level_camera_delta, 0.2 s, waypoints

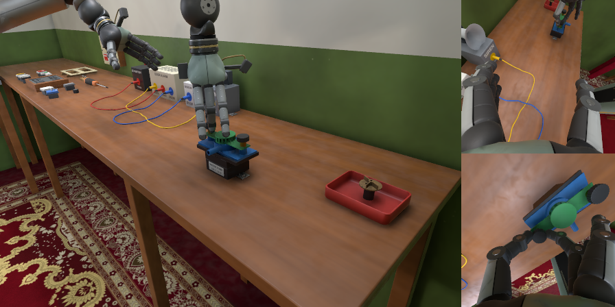R -55 237 641, 2 100 -9, 14 -9 -99, 19, tips 0 -17 144, 23 89 140, 0 19 147, -23 88 140. L -283 145 924, 63 59 -50, -56 -10 -82, 126, tips 0 76 145, 23 -74 147, 0 -74 147, -23 -74 147. Base. Camera 335, -2 44 90, 100 5 0

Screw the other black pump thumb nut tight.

R499499501500544500485t500518492i500496503m500468485r500495503 L500500500500500500500
